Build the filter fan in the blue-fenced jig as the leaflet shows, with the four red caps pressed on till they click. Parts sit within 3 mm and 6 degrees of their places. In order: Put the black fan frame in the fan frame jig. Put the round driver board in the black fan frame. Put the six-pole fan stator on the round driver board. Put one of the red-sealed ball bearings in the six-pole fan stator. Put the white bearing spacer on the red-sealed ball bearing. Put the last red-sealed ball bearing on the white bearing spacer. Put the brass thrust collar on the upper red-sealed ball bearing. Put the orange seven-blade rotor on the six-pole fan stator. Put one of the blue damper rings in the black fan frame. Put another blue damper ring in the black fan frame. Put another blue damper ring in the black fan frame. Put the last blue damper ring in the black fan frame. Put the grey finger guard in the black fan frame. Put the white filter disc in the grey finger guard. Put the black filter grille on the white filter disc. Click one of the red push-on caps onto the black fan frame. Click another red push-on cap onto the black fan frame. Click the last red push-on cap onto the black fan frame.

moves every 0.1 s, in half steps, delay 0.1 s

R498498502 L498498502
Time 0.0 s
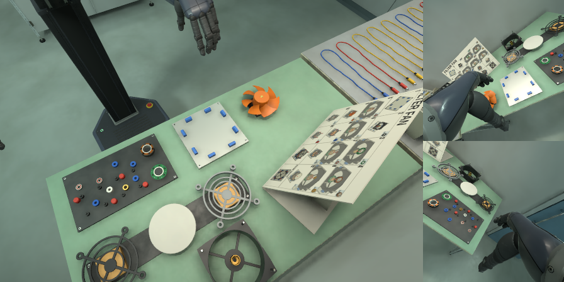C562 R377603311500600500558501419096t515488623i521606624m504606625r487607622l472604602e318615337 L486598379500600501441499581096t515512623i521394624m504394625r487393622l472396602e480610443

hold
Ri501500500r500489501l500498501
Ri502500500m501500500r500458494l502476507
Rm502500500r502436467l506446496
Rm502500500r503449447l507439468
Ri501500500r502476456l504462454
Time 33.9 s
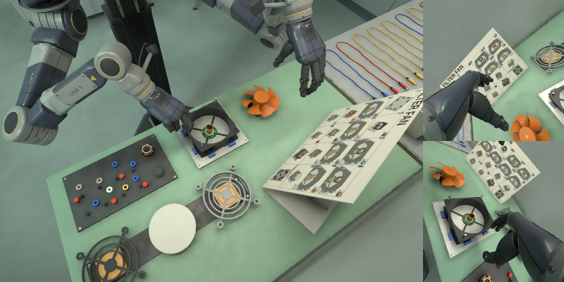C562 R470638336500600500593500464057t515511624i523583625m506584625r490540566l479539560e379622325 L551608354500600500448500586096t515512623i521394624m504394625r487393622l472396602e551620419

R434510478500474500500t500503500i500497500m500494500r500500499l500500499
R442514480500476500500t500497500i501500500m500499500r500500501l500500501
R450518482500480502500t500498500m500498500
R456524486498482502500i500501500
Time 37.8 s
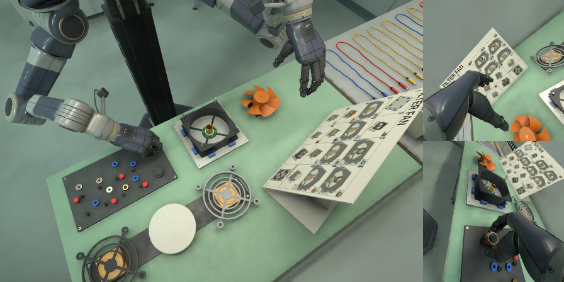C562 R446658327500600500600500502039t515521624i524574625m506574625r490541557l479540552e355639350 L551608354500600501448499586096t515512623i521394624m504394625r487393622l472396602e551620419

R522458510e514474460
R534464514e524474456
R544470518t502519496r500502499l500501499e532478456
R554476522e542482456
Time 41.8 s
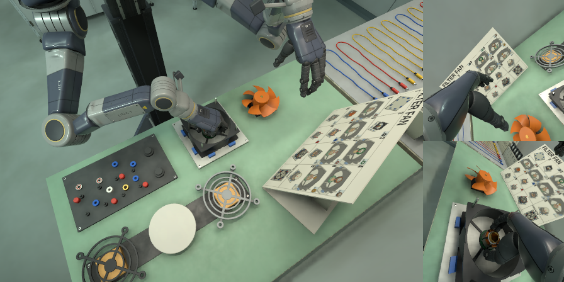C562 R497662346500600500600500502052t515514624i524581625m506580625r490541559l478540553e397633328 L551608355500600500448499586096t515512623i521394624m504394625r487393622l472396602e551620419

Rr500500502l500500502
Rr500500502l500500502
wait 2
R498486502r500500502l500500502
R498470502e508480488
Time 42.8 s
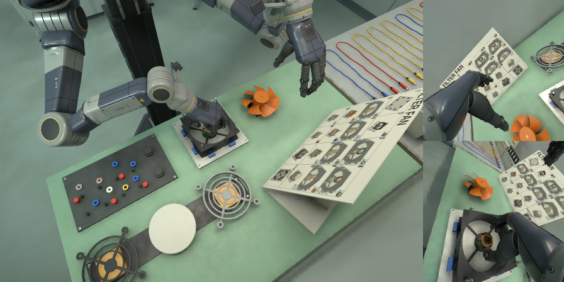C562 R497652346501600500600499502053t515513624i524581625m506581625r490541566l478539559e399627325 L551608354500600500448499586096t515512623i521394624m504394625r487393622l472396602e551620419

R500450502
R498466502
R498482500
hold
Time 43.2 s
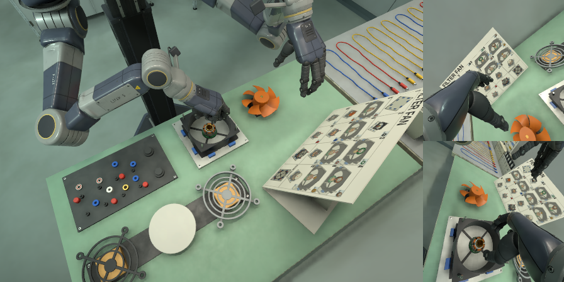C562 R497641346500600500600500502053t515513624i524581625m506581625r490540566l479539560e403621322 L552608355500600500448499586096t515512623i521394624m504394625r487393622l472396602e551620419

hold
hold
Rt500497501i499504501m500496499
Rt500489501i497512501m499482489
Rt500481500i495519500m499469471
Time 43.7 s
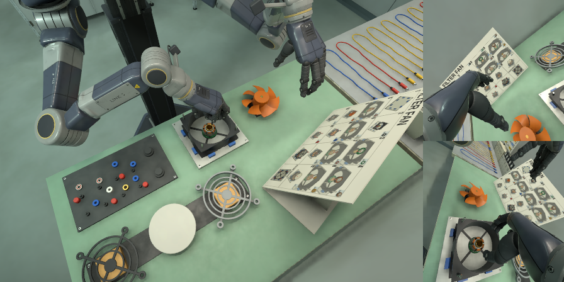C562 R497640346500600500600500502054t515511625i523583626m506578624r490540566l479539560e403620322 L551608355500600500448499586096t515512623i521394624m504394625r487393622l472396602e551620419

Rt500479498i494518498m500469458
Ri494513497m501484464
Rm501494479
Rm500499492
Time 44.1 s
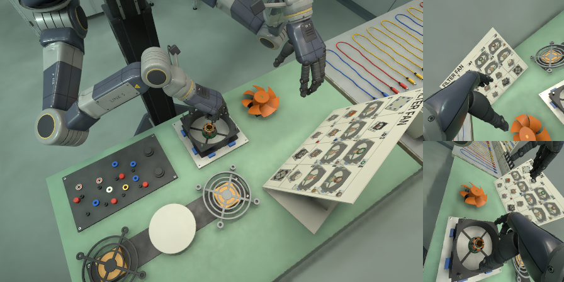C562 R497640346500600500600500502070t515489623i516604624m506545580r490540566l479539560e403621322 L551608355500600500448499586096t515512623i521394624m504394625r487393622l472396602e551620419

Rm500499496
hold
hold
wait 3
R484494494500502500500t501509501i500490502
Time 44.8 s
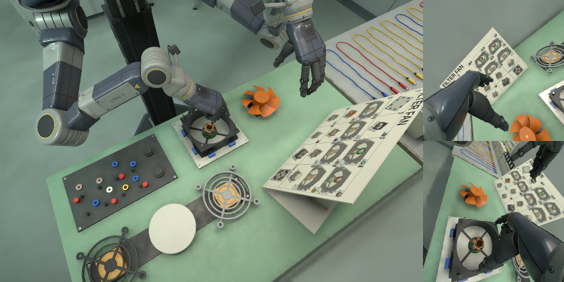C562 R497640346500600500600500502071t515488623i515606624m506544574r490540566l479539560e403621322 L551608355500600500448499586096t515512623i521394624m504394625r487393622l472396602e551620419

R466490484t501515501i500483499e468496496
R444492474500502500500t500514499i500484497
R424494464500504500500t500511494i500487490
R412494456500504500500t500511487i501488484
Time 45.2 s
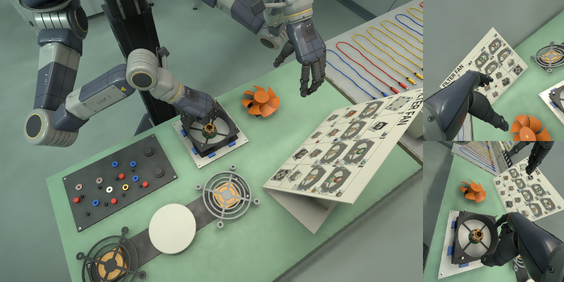C562 R488639342500600500600500500047t515503624i515588622m506544574r490540566l479539560e396621322 L552608355500600500448499586096t515512623i521394624m504394625r487393622l472396602e551620419

R408496454500504500500t501511484i501489487e412516522
R408498454500504502500t501511488i501490493e414512526
R408498456500506502500t501512494i501491499e420514532
R408498454500506502500t501510498i501495500e424516538
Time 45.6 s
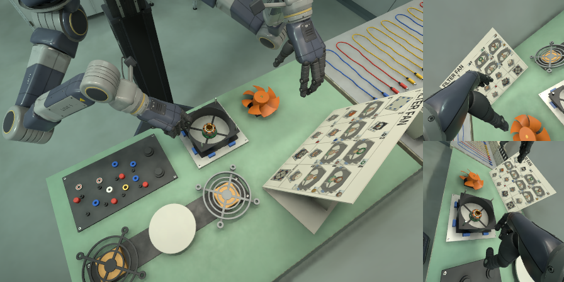C562 R470638332501600500600499497029t517516608i516575608m506544574r490540566l479539560e376625327 L551608354500600500448499586096t515512623i521394624m504394625r487393622l472396602e551620419

R408500454500504502500t501510499i501495499e430514542
R408502454500504502500t499499500i500498499e436512544
R408502454500506500500t499498499i500495498m500500498r500500498l500500498e442512546
R410506454500506500500t500499500i500497500m500500501r499500500l500499500
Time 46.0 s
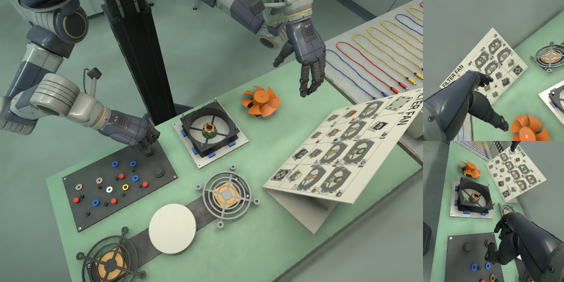C562 R447638320500600500600500493015t517525607i517568607m506544574r490540566l479539560e360628336 L551608354500600500448499586096t515512623i521394624m504394625r487393622l472396602e551620419

R412510456500506502500t501503500m500500501
R416514458500506502500t501504500r500500501l500500501
R422518462500504502500t500502499i500498499
R432522466500504502500t500505498i501494498m500500497r500501498l500501498e476506532
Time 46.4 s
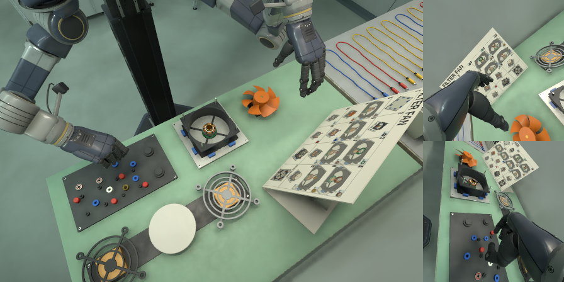C562 R428641310501600500599499488012t517527606i517565608m506543574r490540566l479539560e351632347 L551608354500600501448499586096t515512623i521394624m504394625r487393622l472396602e551620419

R440528470t500500499i500499500m501500500r500501500l501500500e482506528
R448534476500502500500t500503499i500497499m500500499r500500499l500500499e488512528
R456538480500504500500t500499501i499503501m500500502r500500501l500500501
R468544484
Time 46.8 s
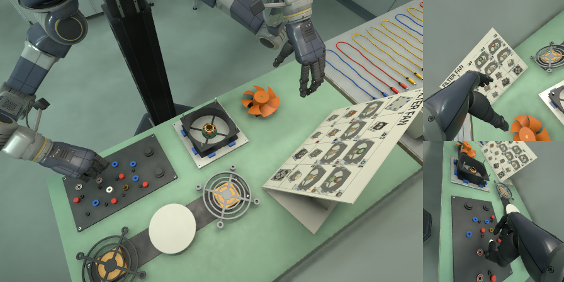C562 R416647305501600500599500487009t517529605i518563607m507543573r490541565l479539559e346634355 L551608354500600501448499586096t515512623i521394624m504394625r487393622l472396602e551620419

R478546490498502502500
R488540496
R494530500
R498516502
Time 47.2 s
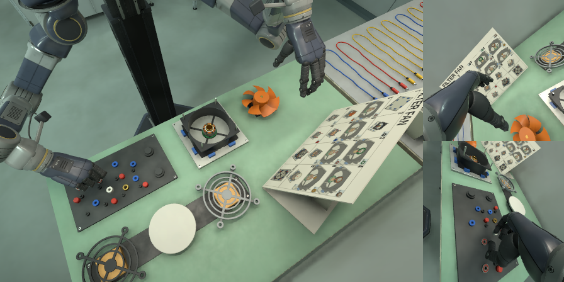C562 R411658302500600500599500485010t517529606i518565607m506543574r490540566l478539560e347639360 L551608354500600501448499586096t515512623i521394624m504394625r487393622l472396602e551620419

R500504502
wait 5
R500498504
hold
R500498502
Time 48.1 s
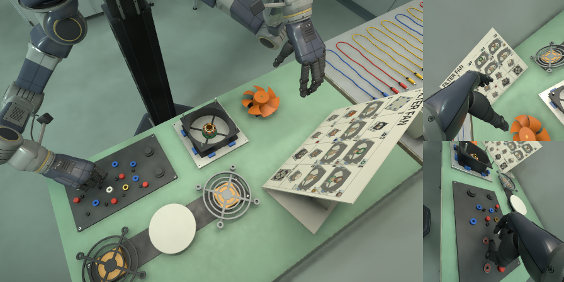C562 R411659302500600500599500485010t517529606i518565607m506543574r490540566l478539560e347640361 L551608354500600501448499586096t515512623i521394624m504394625r487393622l472396602e551620419

hold
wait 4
R502518502
R502538502
R500542502
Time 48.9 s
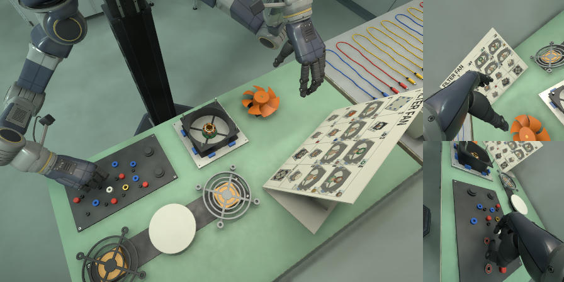C562 R411662302500600500599500485010t517529606i518565607m506543574r490540566l478539560e348641361 L551608354500600501448499586096t515512623i521394624m504394625r487393622l472396602e551620419

R500536502e504512512
R500522502e500504506
R500508502t500504500i500496500
R500502502
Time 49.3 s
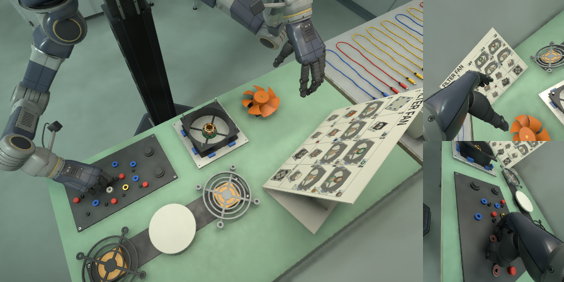C562 R411669302500600500599500485010t517529606i518565607m506543574r490540566l478539560e349644364 L551608354500600501448499586096t515512623i521394624m504394625r487393622l472396602e551620419

R500502502t500504500i500495500
Rt500503500i500495500
Rt500499500i500499500
Rt501502498i501496498m500500498r500500498l501500499
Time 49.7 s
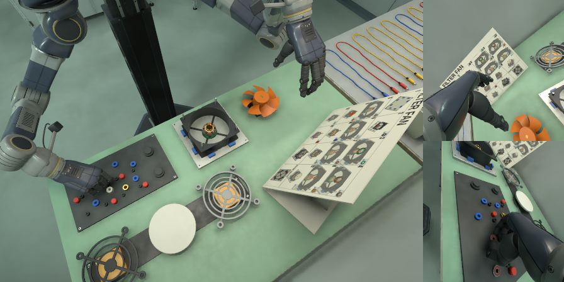C562 R411669302500600500599500485005t517532607i518561608m506543574r490540566l478539560e349644365 L551608354500600501448500586096t515512623i521394624m504394625r487393622l472396602e551620419

Rt501505497i501494496m500500497r500500497l501500497
Rt501507497m500500497
Rt500508497i501492497m500500497r500500497l501500497
Rm500500497r500500497l500500498
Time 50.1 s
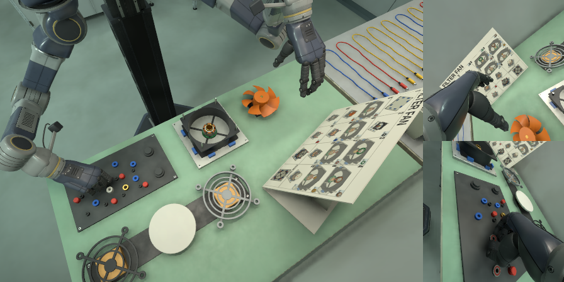C562 R411669302500600500599500485005t518532606i518561608m506543571r490540563l479540557e349644365 L551608354500600501448499586096t515512623i521394624m504394625r487393622l472396602e551620419

R500492502i502492496m500500497l500500498
R500484502t501508496m500500497r500500497l500500498
R502470502500502500500
R504458504500504498500i501492496m500500497r500501497l500501498
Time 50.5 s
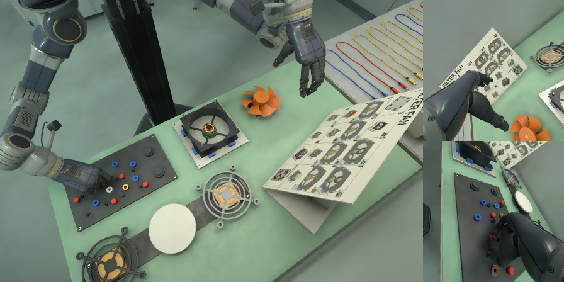C562 R411667302500600500599500485005t517532607i519561608m506543567r490540560l479540554e349644364 L551608354500600501448499586096t515512623i521394624m504394625r487393622l472396602e551620419

R516454512500504500500
R528456518500506500500m500500497r500501498l500501498
R544464524500508500500
R558468530500510500500e508494480
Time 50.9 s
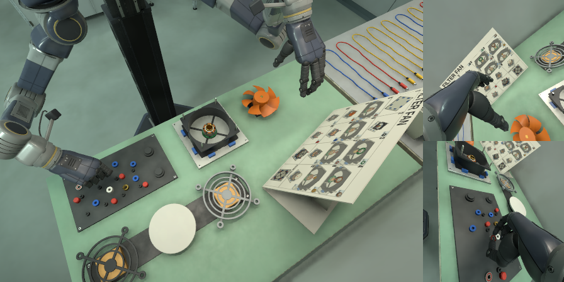C562 R416657304500600500598500480005t518532607i518561608m506543564r490541557l478541552e348641361 L551608354500600501448500586096t515512623i521394624m504394625r487393622l472396602e551620419

R570474538500512500500m500501499r499501499l500501499e514494476
R578480544500512500500e522500472
R586484546500514498500e530502466
R588488548500516498500e536502460
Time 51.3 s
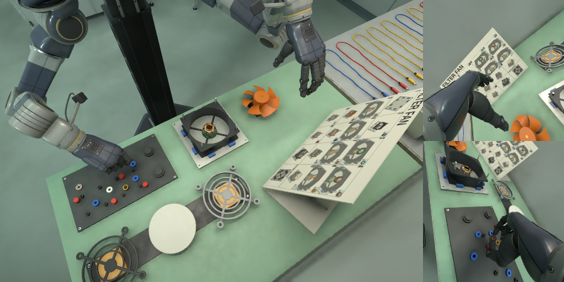C562 R432652312500600500596500471006t518532607i518561608m506544563r490542556l478542551e352640355 L551608354500600501448500586096t515512623i521394624m504394625r487393622l472396602e551620419

R588492550500516498500e544500456
R590494548500518498500
R590496548500518500500
R590500550500516500500
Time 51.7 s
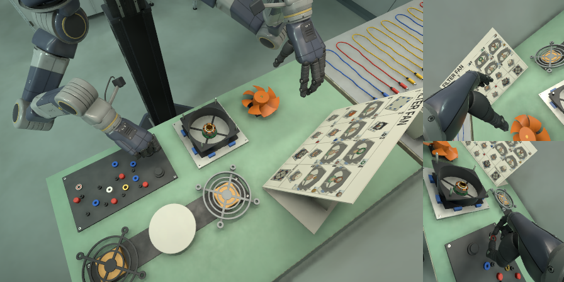C562 R450651322500600500592500461006t518532607i518561608m506544563r490542556l478542551e361640346 L551608354500600501448499586096t515512623i521394624m504394625r487393622l472396602e551620419

R588500550500516498500
R588500550500516498500e592488456
R588502548500516500500e600484460
R588504548500516500500e606484470
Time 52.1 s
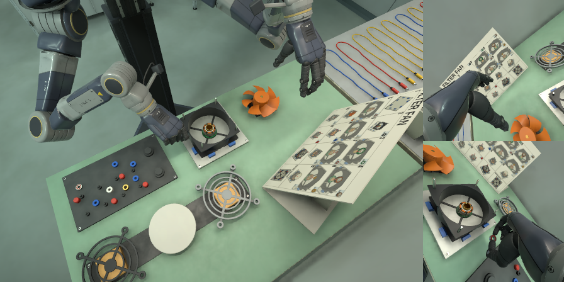C562 R473651333500600500586500448006t518532607i518561608m506544563r490542556l478542551e380639335 L551608354500600501448500585096t515512623i521394624m504394625r487393622l472396602e551620419

R586506548500514498500e604486484
R582508544500512498500e598488496
R568512538500510498500e580492504
R550516530500508498500e556494506
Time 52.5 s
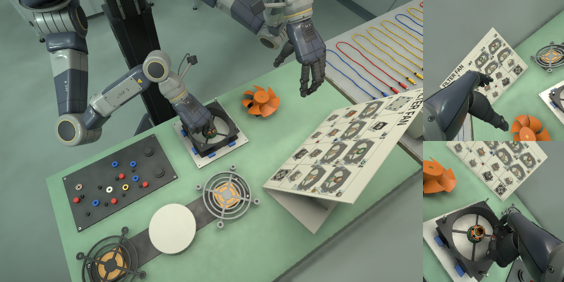C562 R490652342500600500580500440006t518532607i518561608m506544563r490542556l478542551e403636330 L552608354500600501448499585096t515512623i521394624m504394625r487393622l472396602e551620419

R528520518e528502508
R510520508500502500500
R500512502
hold
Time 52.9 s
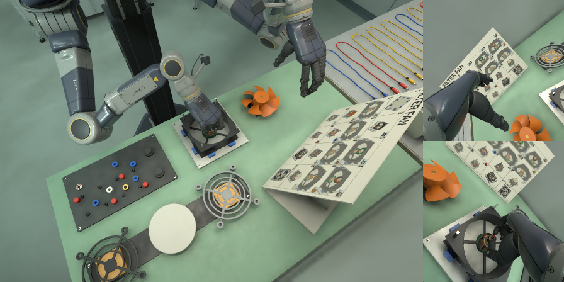C562 R497657346500600500578500437006t518532607i518561608m506544563r490542556l478542551e411636332 L552608355500600500448500586096t515512623i521394624m504394625r487393622l472396602e551620419

hold
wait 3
R496500500
hold
R496498500
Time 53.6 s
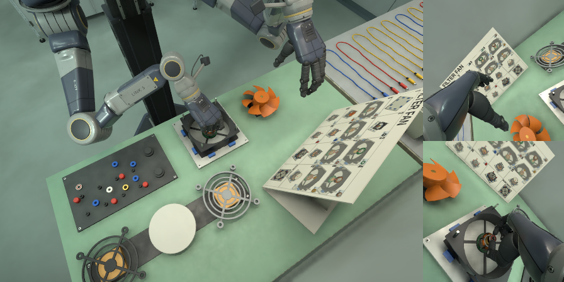C562 R497657346500600500578500437006t518532607i518561608m506544563r490542556l478542551e411636332 L552608355500600500448499586096t515512623i521394624m504394625r487393622l472396602e551620419

hold
hold
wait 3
R498502500
R498504500
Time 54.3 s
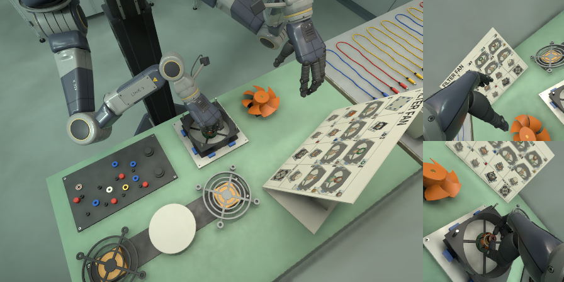C562 R497657346500600500578500437006t518532607i518561608m506544563r490542556l478542551e410636332 L552608355500600500448499586096t515512623i521394624m504394625r487393622l472396602e551620419

R498504500
hold
hold
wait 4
R496502502
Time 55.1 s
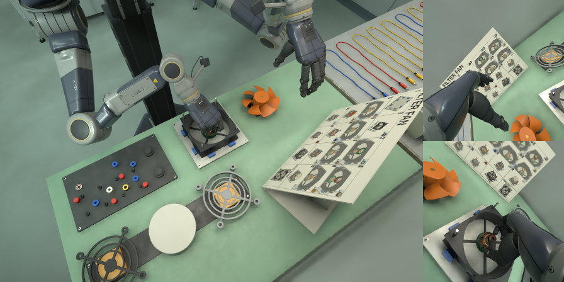C562 R497658346500600500578500437006t518532607i518561608m506544563r490542556l478542551e410636332 L552608355500600500448499586096t515512623i521394624m504394625r487393622l472396602e551620419

R496506502
R496508502
R498508500
hold
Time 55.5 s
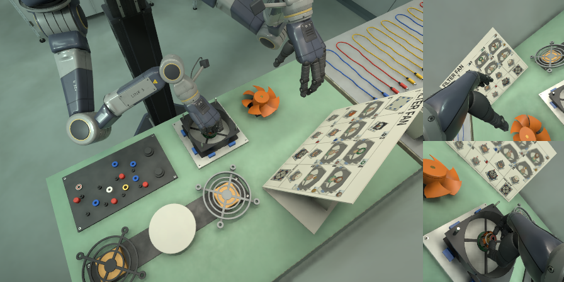C562 R497660346500600500578500437006t518532607i518561608m506544563r490542556l478542551e409637332 L552608355500600500448499586096t515512623i521394624m504394625r487393622l472396602e551620419

R498502502
hold
hold
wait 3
R500500504
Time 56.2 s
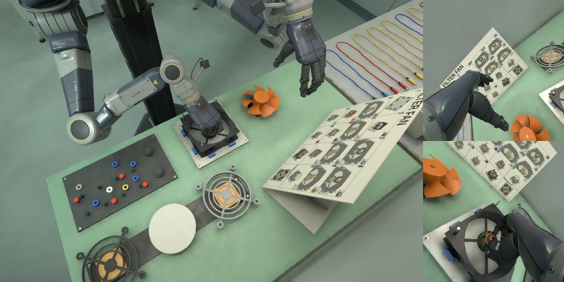C562 R497660346500600500578500437006t518532607i518561608m506544563r490542556l478542551e409638333 L552608355500600500448499586096t515512623i521394624m504394625r487393622l472396602e551620419

hold
R498500502t501506497i501494497r500501500
Rt500502499i500498499
Rt500499500i500501500r500499500
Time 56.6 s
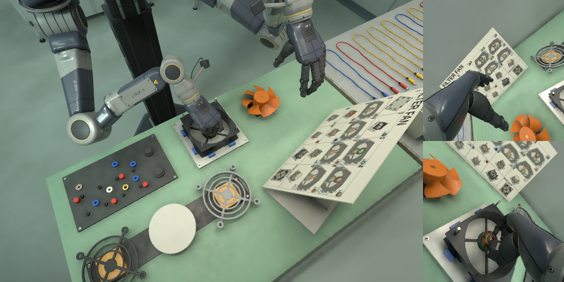C562 R497660346500600500578500437006t518532607i518561608m506544563r490542556l478542551e409638333 L551608354500600501448499586096t515512623i521394624m504394625r487393622l472396602e551620419

Rt500497501i500502500r500499500
Rt500496501i500503500
Rt500498500
hold
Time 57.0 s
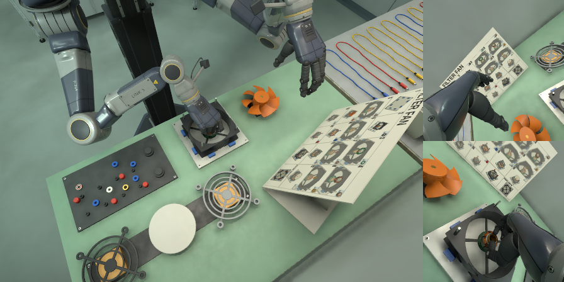C562 R497660346500600500578500437008t518530607i518562608m506544563r490542556l478542551e409638333 L552608355500600500448499586096t515512623i521394624m504394625r487393622l472396602e551620419

Ri500501500m500499503r500499502l500499502
Rm500499505r500500503l500498504
Rm500500506r500499503l500499503
Rm500500505r500498503l500500503
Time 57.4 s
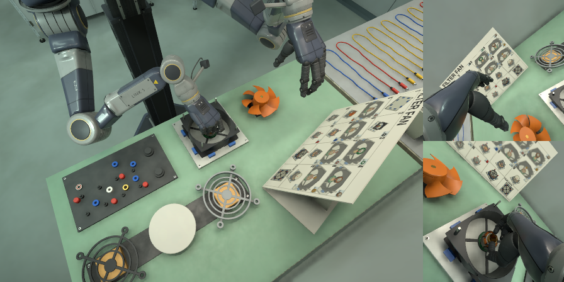C562 R497660346500600500578500437010t518529607i518564608m506543566r490541558l478541553e409638333 L552608355500600500448499586096t515512623i521394624m504394625r487393622l472396602e551620419

R498496500m500500505r500498503l500500503
R498484500m500500504r500499503l500500503
R496470500m500500503l501500502
R490468496m500500502r500500502
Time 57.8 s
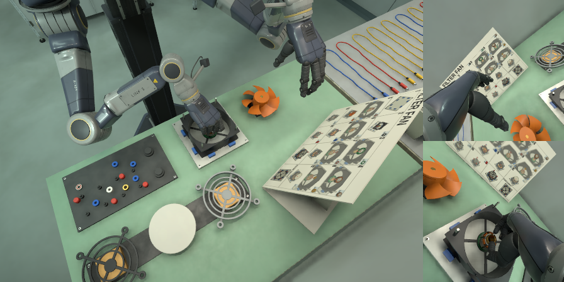C562 R497658346500600500578500437010t518529607i518564608m506543573r490539562l478540557e410637332 L552608355500600500448499586096t515512623i521394624m504394625r487393622l472396602e551620419

R480470490i499501500r500500502l501500501
R458476474e460494488
R436482458500498500500t500499500e432500490
R420486446r500501501l500499501e412510500
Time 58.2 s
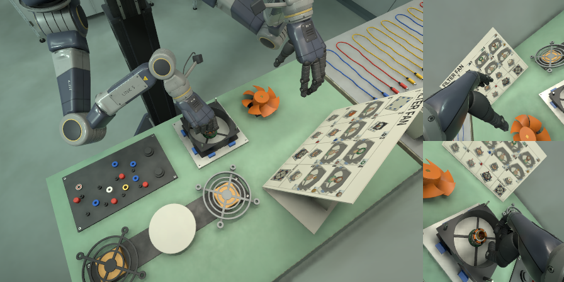C562 R490652342500600500578500437010t518529607i517565608m506543574r490539564l478540558e407635330 L552608355500600500448499586096t515512623i521394624m504394625r487393622l472396602e551620419

R412490442500496500500r500501501e404514510
R410494442r500501501e402512518
R412496442500498500500e406510526
R412498442500496500500l501500501
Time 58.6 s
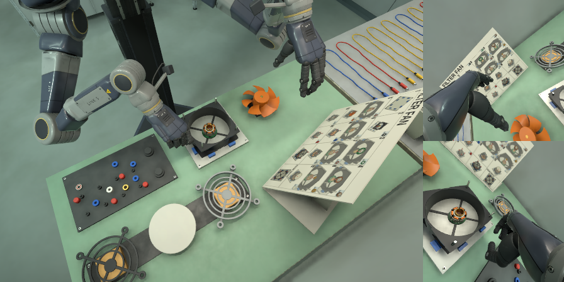C562 R471650329500600500579500439011t518528607i517565608m506543574r490540565l478539559e386638332 L551608354500600500448499586096t515512623i521394624m504394625r487393622l472396602e551620419

R412498442
R412498442500498502500
R412502442500496502500e434500540
R412504442e440500542
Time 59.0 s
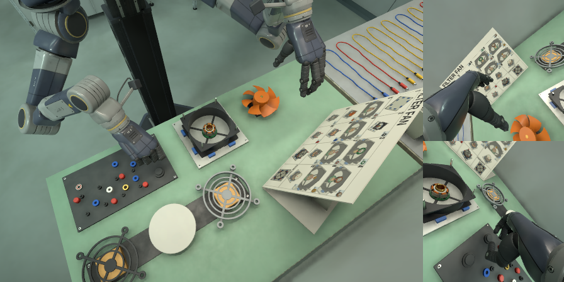C562 R452650316500600500581500441011t518528607i517565608m506543574r490540566l479539560e367640341 L551608354500600500448499586096t515512623i521394624m504394625r487393622l472396602e551620419

R412504442498498500500e450500540
R414508442498496500500
R416512444
R426516452
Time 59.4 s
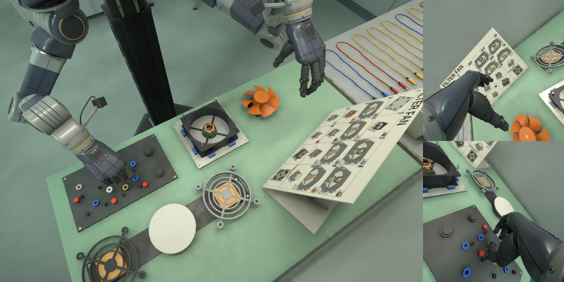C562 R433652302501600500582499443011t518528607i517565608m506543574r490540566l479539560e355641351 L551608354500600500448499586096t515512623i521394624m504394625r487393622l472396602e551620419

R438522460500498502500
R460524474
R480522488
R492514498500500500500
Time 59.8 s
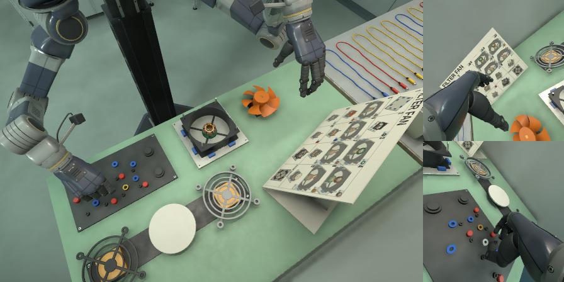C562 R421656295500600500583500444011t518528607i517565608m506543574r490540566l479539560e352642356 L551608354500600501448499586096t515512623i521394624m504394625r487393622l472396602e551620419

hold
hold
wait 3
R502498502
hold
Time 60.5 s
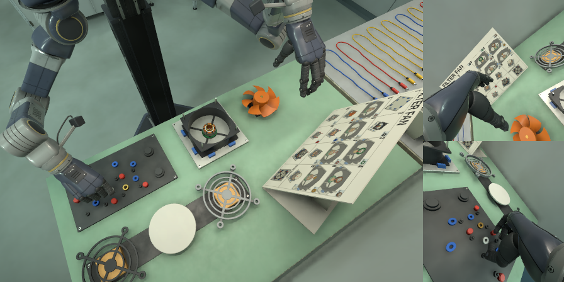C562 R420658294500600500583500444011t518528607i517565608m506543574r490540566l479539560e352643357 L551608354500600501448499586096t515512623i521394624m504394625r487393622l472396602e551620419

hold
hold
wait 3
R500518502e498504508
R500536502
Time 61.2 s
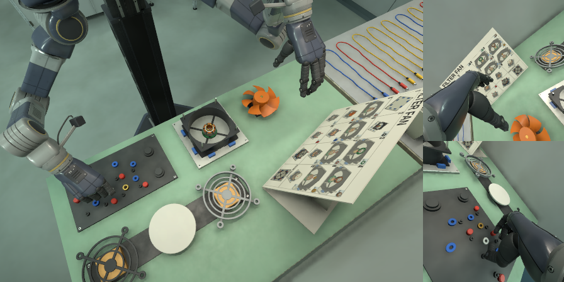C562 R421658294500600500583500444011t518528607i517565608m506543574r490540566l479539560e352643357 L551608354500600501448499586096t515512623i521394624m504394625r487393622l472396602e551620419

R500540504
R500536504
R500522502
R500510500t500505500i501496500
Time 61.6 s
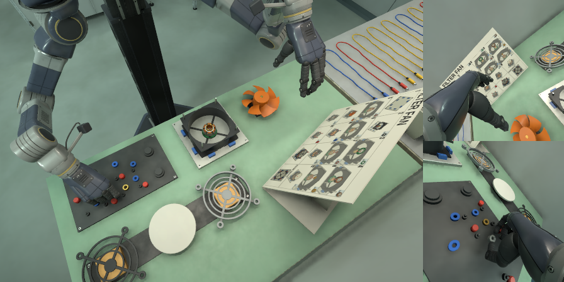C562 R421667294500600500583500444011t518528607i517565608m506543574r490540566l479539560e353646361 L551608354500600501448499586096t515512623i521394624m504394625r487393622l472396602e551620419

R500504502i501495500
Ri501495500
Rt500501500i500497500
Rt500500499i500498499l500500499
R498500502t500502498i500497498m500500497r500500498l500500497
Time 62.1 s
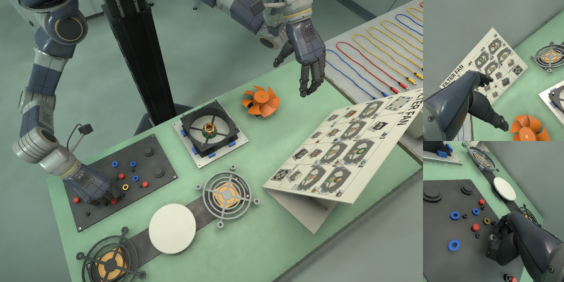C562 R421668294500600500583500444006t518532607i518562608m506543574r490540566l479539560e354647362 L551608354500600501448499586096t515512623i521394624m504394625r487393622l472396602e551620419

Rr500500497
R500500502t501504498i501496498m500500497r500500497
Ri501495498m500500497r500500497l500500498
Rt500505498i501494498m500500497r500500497l501501498
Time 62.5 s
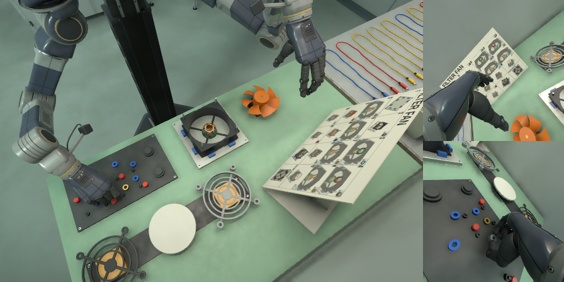C562 R421668294500600500583500444005t518532606i518561608m506543571r490540563l479539557e354647362 L551608354500600501448499586096t515512623i521394624m504394625r487393622l472396602e551620419

Rm500500497l501501498
R500498502m500500497r500500497l501501498
R500492502
R500482502i501494497m500500497r500501497l500500498
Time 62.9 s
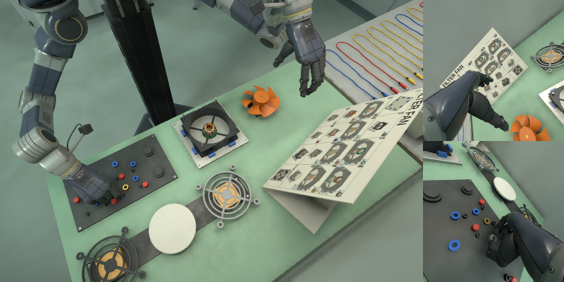C562 R421668294500600500583500444005t518532606i518561608m506543568r490540561l479540555e354647362 L551608354500600501448500586096t515512623i521394624m504394625r487393622l472396602e551620419

R502466504
R506454506m500501497l500500498
R514454512
R528458522r500501499l500501499e498480474
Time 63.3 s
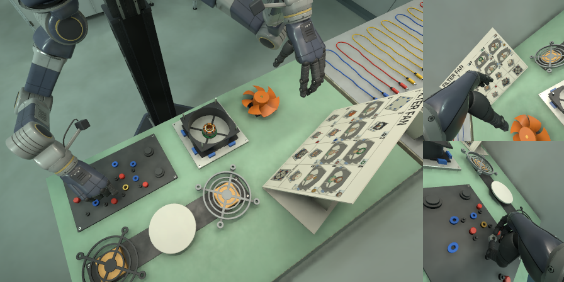C562 R422661295500600500583500444005t518532607i518561608m507544564r490541557l479541552e353644359 L551608354500600501448499586096t515512623i521394624m504394625r487393622l472396602e551620419

R544464532500502500500
R556468540
R570474550500502500500m500501500r499501499
R580480558
